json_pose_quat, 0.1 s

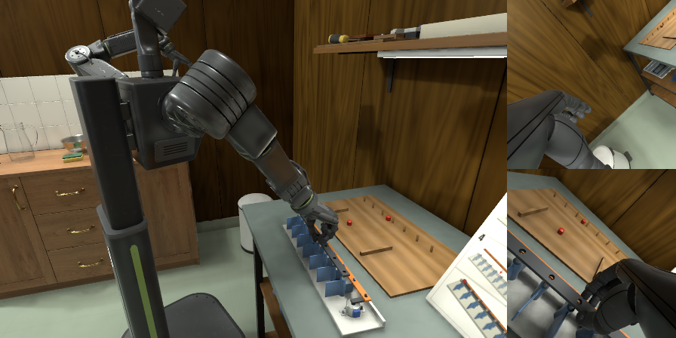R 274 -449 877, 2 2 -100, 93 -36 1, 12, tips 13 26 105, 20 51 106, 5 51 106, -9 35 51, -18 34 47. L 291 359 1231, 0 0 -100, -90 43 0, 81, tips 13 10 103, 18 -89 104, 3 -90 105, -11 -90 102, -24 -88 86. Camera -208 -868 1310, 52 77 -36, 82 -58 -4
{"right": {"position": [0.274, -0.449, 0.877], "rotation": [0.004, -0.826, -0.564, -0.013], "gripper": 0.012, "thumb": [0.013, 0.026, 0.105], "index": [0.020, 0.051, 0.106], "middle": [0.005, 0.051, 0.106], "ring": [-0.009, 0.035, 0.051], "little": [-0.018, 0.034, 0.047]}, "left": {"position": [0.291, 0.359, 1.231], "rotation": [0.002, 0.535, -0.845, 0.001], "gripper": 0.081, "thumb": [0.013, 0.010, 0.103], "index": [0.018, -0.089, 0.104], "middle": [0.003, -0.090, 0.105], "ring": [-0.011, -0.090, 0.102], "little": [-0.024, -0.088, 0.086]}}

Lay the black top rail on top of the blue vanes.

{"right": {"position": [0.273, -0.449, 0.875], "rotation": [0.005, -0.826, -0.564, -0.010], "gripper": 0.000, "thumb": [0.014, 0.033, 0.103], "index": [0.020, 0.049, 0.105], "middle": [0.005, 0.048, 0.105]}, "left": {"rotation": [0.003, 0.535, -0.845, 0.001]}}
